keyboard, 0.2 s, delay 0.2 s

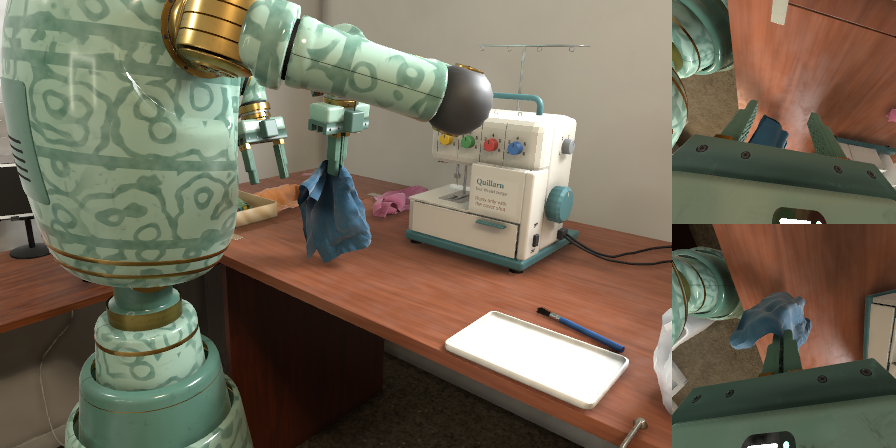R 0 216 1010, -7 99 8, 70 -1 71, 2. L -143 265 1156, 21 95 -21, 70 0 71, 70. Base. Camera 416, 0 31 95, 100 0 0

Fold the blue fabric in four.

R> a15 w15 k4 l4 z2 L> a12 f5 w27 i1 j1
